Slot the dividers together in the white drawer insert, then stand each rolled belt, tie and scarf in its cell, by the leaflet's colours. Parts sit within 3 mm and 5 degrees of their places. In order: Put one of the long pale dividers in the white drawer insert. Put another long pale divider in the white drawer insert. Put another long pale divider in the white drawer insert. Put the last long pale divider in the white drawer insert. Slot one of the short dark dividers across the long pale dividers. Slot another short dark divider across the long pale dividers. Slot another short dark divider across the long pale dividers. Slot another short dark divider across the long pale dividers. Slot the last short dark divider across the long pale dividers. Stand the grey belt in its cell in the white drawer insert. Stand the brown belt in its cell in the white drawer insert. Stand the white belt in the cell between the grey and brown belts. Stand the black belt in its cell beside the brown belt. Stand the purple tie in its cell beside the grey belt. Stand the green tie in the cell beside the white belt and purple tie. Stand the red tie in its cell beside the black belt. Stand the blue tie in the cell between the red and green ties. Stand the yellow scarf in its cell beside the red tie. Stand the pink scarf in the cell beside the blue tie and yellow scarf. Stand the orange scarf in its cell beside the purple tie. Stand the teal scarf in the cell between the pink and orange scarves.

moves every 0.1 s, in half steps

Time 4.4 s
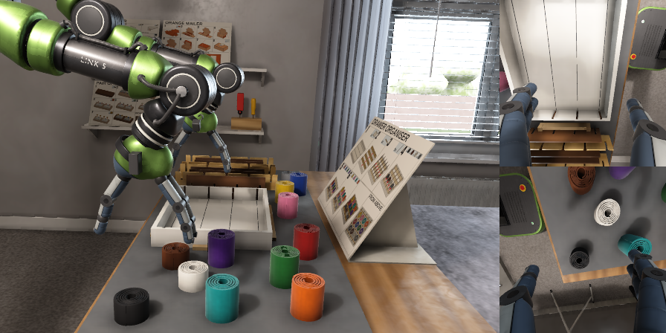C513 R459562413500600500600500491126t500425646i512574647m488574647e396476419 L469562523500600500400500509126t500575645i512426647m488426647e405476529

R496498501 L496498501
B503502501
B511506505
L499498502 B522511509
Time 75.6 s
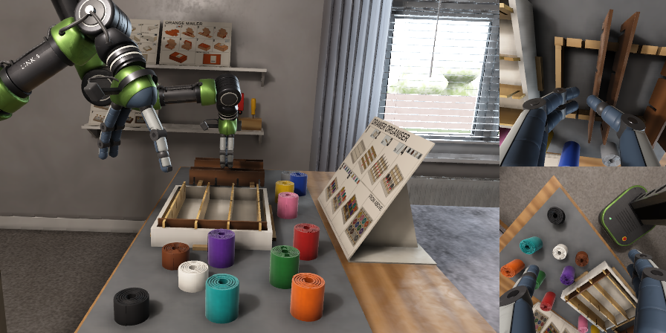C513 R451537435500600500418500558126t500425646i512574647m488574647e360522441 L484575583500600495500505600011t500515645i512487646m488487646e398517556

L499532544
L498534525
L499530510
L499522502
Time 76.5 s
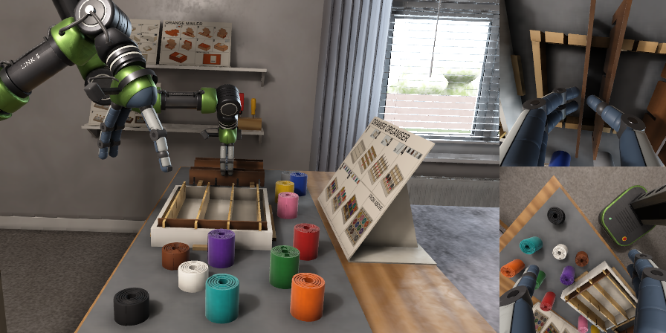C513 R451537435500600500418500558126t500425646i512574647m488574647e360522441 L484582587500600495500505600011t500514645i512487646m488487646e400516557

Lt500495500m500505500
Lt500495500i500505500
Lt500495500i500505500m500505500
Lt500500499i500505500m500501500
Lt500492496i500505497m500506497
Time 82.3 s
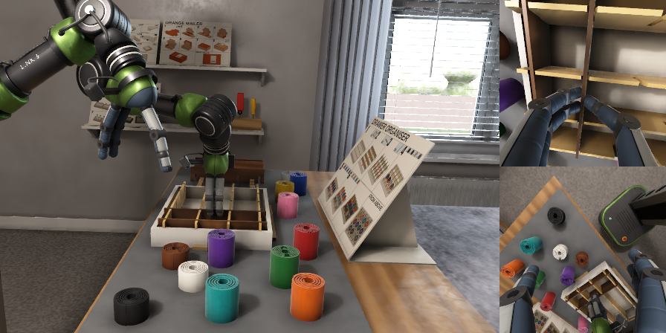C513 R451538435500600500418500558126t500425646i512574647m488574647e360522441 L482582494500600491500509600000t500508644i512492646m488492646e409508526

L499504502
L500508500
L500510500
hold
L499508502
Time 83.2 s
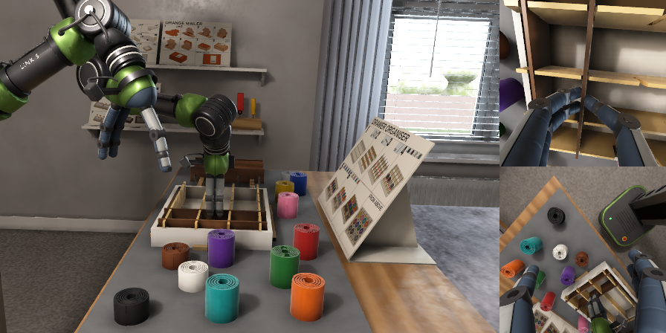C513 R451538435500600500418500558126t500425646i512574647m488574647e360522441 L482582494501600491500509600000t500508644i512492646m488492646e409508526

Lt500501500i500499500m500499500
Lt500502500i500498500m500498500
Lt500503500i500497500m500497500
Li500498500m500498500
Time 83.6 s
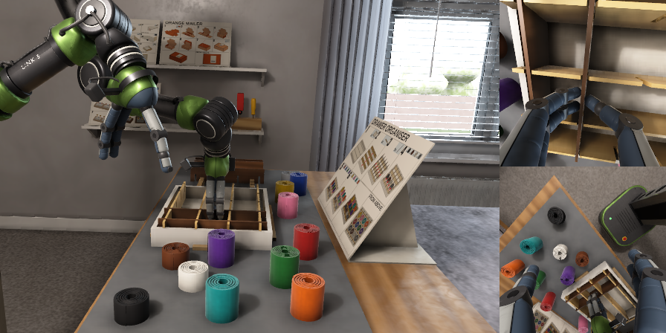C513 R451538435500600500418500558126t500425646i512574647m488574647e360522441 L482584494500600491500509600005t500511645i512489646m488489646e409508525

L497498501
Li500499500m500499500
L497496501t500501500i500499500m500498500
L499482502t500502500i500499500
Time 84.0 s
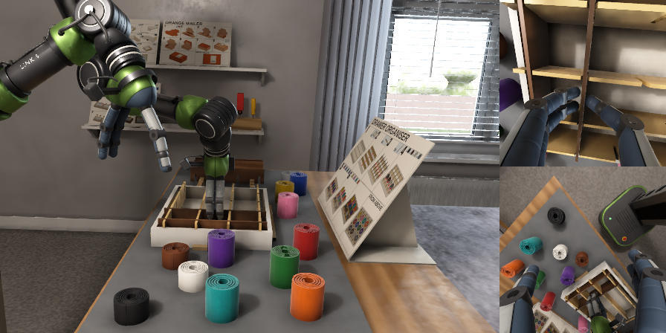C513 R451537435500600500418500558126t500425646i512574647m488574647e360522441 L482583494500600491500509600008t500513645i512488646m488488646e409508525

L498466506i500499500
L498452523t500501501
L499448544t500501501
L500456572
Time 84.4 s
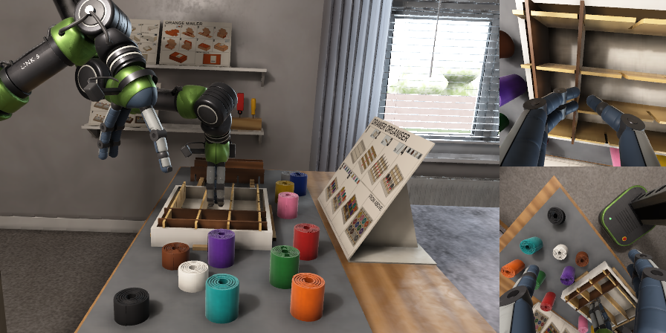C513 R451538434500600500418500558126t500425646i512574647m488574647e360522441 L482575499501600491501509600010t500514645i512487646m488487646e407510528

L500466589
L501478606502500501500
L502486615
L502494621
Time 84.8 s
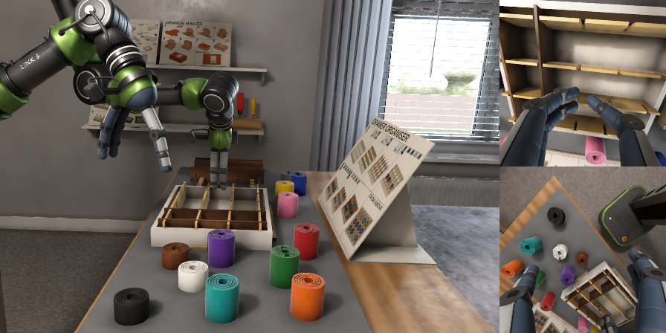C513 R451538435500600500418500558126t500425646i512574647m488574647e360522441 L483571515500600491501509600011t500515646i512487646m488487646e403514536

L501498625503500499500
L500500627504500499500
L501498630
L501498630
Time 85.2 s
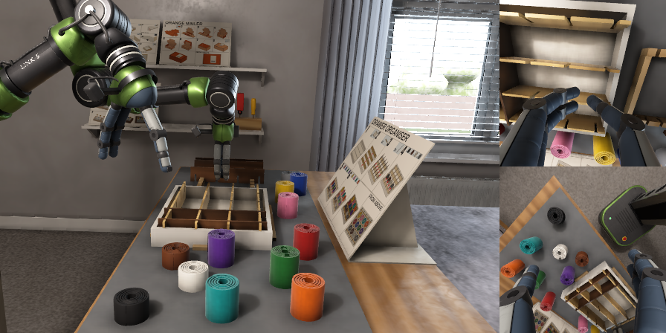C513 R451537435500600500418500558126t500425646i512574647m488574647e360522441 L483571541500600492501508600011t500515646i512487646m488487646e399516544

L501498630
L502500628504498501500
L502498628
L501500623504500499500
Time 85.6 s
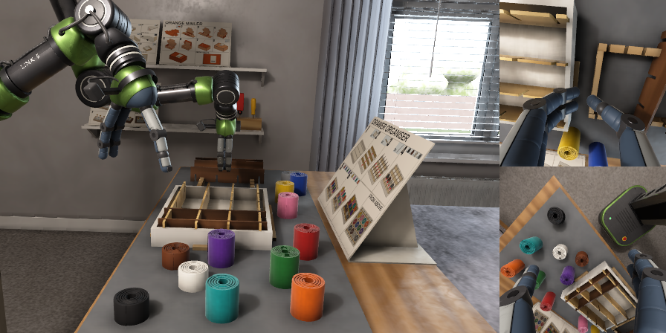C513 R451537435500600500418500558126t500425646i512574647m488574647e360522441 L484571564499600493500507600011t500515646i512487646m488487646e398517550

L501502619
L501506611
L500508602
L500512591
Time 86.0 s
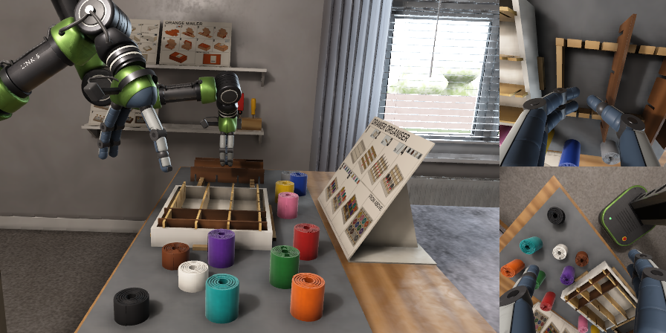C513 R451537435500600500418500558126t500425646i512574647m488574647e360522441 L484573584500600494500506600011t500515646i512487646m488487646e398517556

L499516580503500499500
L499524563
L500530549
L498532529
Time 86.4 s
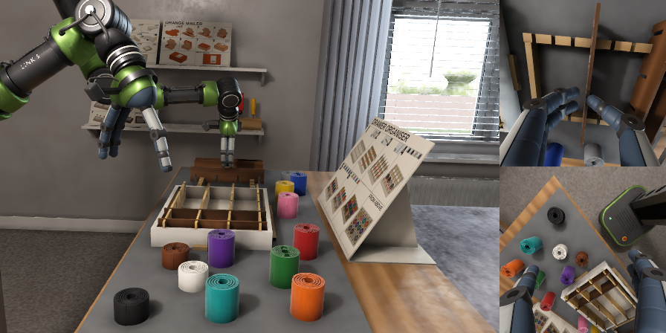C513 R451537435500600500418500558126t500425646i512574647m488574647e360522441 L484577595500600494500506600011t500515646i512487646m488487646e400516559

L500530513502500501500
L499524504
L498516499
hold
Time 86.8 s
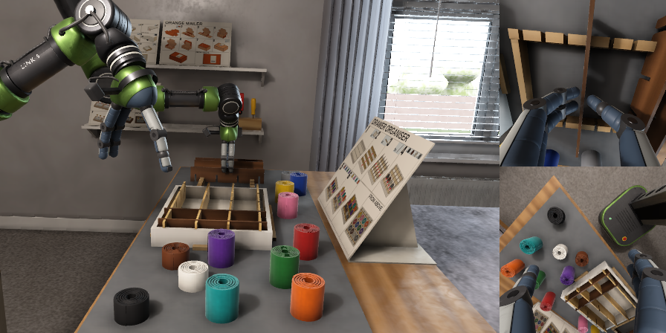C513 R451537435500600500418500558126t500425646i512574647m488574647e360522441 L484582596500600495500505600011t500515646i512487646m488487646e401515560

hold
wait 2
Lt500495500i500504500m500504500
hold
Lt500495500i500504500m500504500
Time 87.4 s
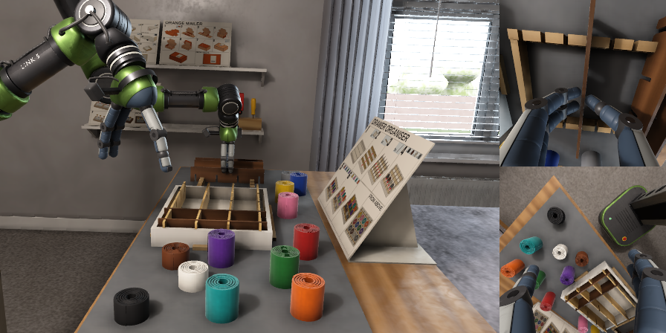C513 R451537435500600500418500558126t500425646i512574647m488574647e360522441 L484582596500600495500505600005t500511646i512490646m488489646e401515560

Lt500495500i500504500m500505500
Lt500499500i500499500
Lt500495498i500503499m500503499
Lt500487493i500510496m500509496
Lt500479488i500516492m500515492
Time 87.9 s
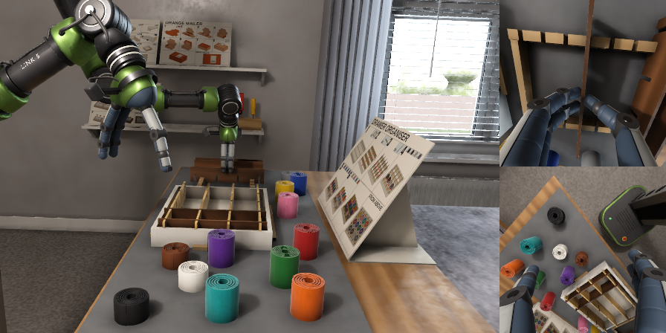C513 R451537435500600500418500558126t500425646i512574647m488574647e360522441 L484582596500600495500505600001t500509646i512491647m488491647e401515560

L498490499t500479488i500517492m500516492
L498472499m500517492
L498448499
L499428497
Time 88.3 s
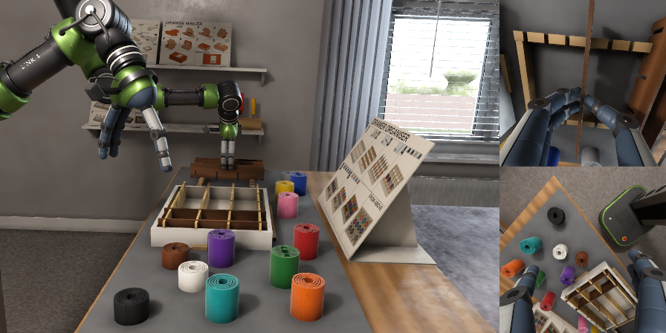C513 R451537435500600500418500558126t500425646i512574647m488574647e360522441 L484578596500600495500505600000t500508645i512491646m488492646e401516560

L498422480i500517492
L498426453
L496442422
L495460399497500501500
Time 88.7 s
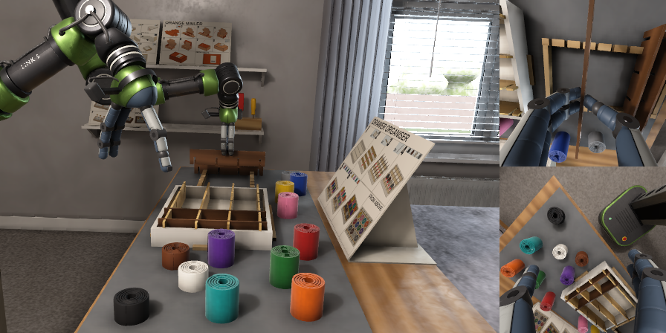C513 R451537435500600500418500558126t500425646i512574647m488574647e360522441 L484565589500600495500505600000t500508645i512491646m488492646e400516558

L494478384
L493490375496498501500
L492496372496500501500
L493498370496500501500
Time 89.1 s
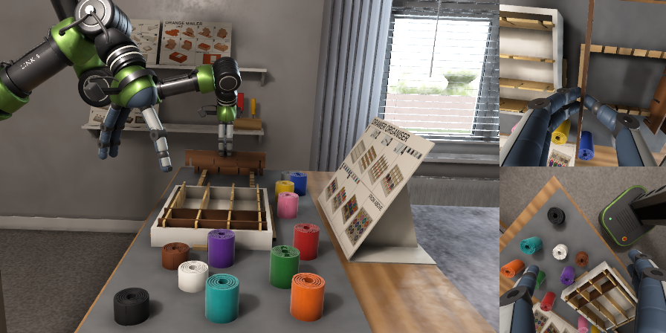C513 R451538435500600500418500558126t500425646i512574647m488574647e360522441 L484562567500600494500506600000t500508645i512491646m488492646e398517552

L495498369496500501500
L495498369496500501500
L494498373495500502500
L494500377
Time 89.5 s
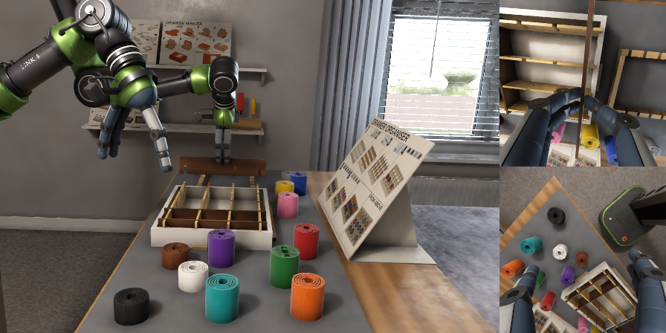C513 R451537435500600500418500558126t500425646i512574647m488574647e360522441 L483562544499600492500508600000t500508645i512491646m488492646e399516546

L494502385496500501500
L494504392496500501500
L494508402
L495512411
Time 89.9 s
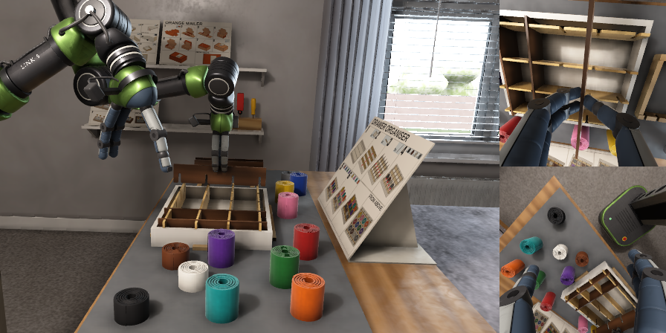C513 R451538435500600500418500558126t500425646i512574647m488574647e360522441 L482563524499600490500510600000t500508645i512491646m488492646e402515539

L496514427
L496518446
L497518465497500501500t500481490m500517491
L498516482
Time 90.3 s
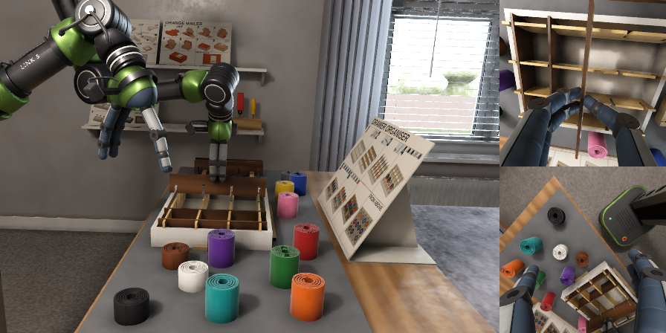C513 R451538435500600500418500558126t500425646i512574647m488574647e360522441 L482567513498599490500510600000t500508645i512492646m488492646e404513535

L498510495498500499500
hold
hold
hold
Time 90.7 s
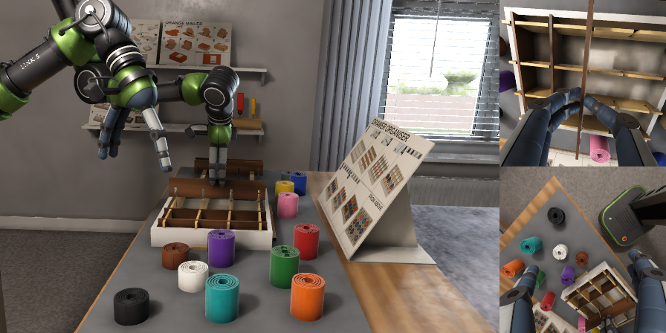C513 R451538435500600500418500558126t500425646i512574647m488574647e360522441 L482568512498599489500511599000t500508645i512492646m488492646e404513535

L497504501500502500500
L497510501501502503500
L497516501
L497516501501502503500
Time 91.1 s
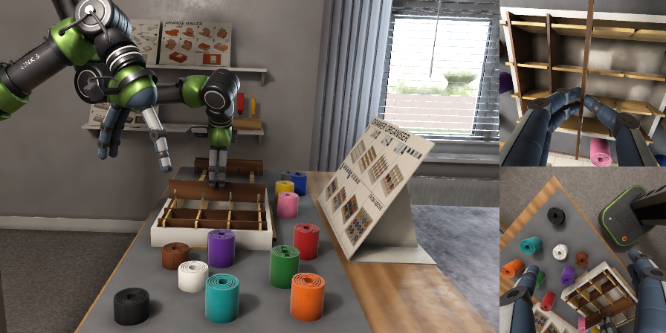C513 R451538435500600500418500558126t500425646i512574647m488574647e360522441 L482570512497599490501510599000t500508645i512492646m488492646e404513535

L497516501
L499514502499500502500
L502512501
L504508501
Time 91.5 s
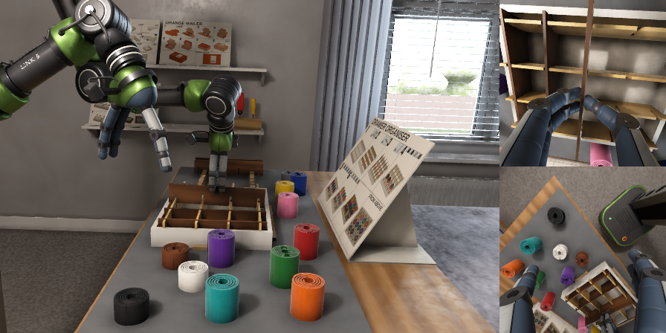C513 R451538435500600500418500558126t500425646i512574647m488574647e360522441 L482573512496599490501510599000t500508645i512492646m488492646e405513535

L503508499
L502508501501500498500
L497512501499500496500
L496514501500500494500
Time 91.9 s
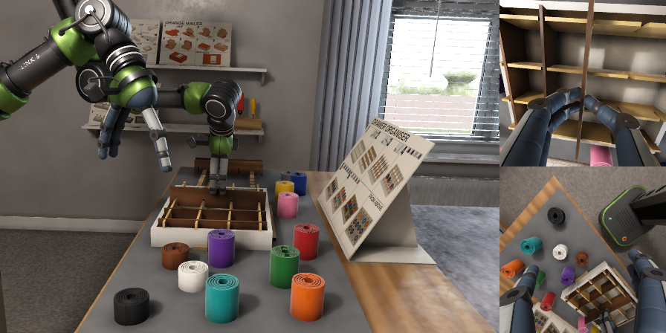C513 R451538435500600500418500558126t500425646i512574647m488574647e360522441 L482575512497599490501510599000t500508645i512492646m488492646e405513535

L496518501
L496524501
L496526501501500498500
L496526501
